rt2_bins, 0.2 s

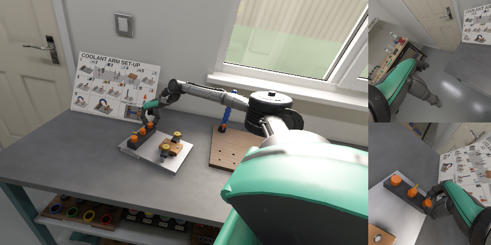R 578 -510 69, -1 -1 -100, 95 31 -1, 17, tips 15 30 124, 24 63 125, 6 63 125, -10 41 62, -21 40 56. L 555 -39 489, 0 0 -100, -100 0 0, 96, tips 15 12 123, 21 -106 124, 4 -106 125, -13 -107 122, -28 -104 102. Base. Head -53 26. Camera 136 -74 486, 45 -72 -53, -79 -60 14

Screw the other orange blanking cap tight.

0 129 129 128 129 129 69 247 127 128 129 128 128 128 128 128 128 128 128 127 128 128 128 128 128 128 128 128 128 0 128 128 128 128 128 128 128 128 128 128 128 128 128 128 128 128 128 128 128 128
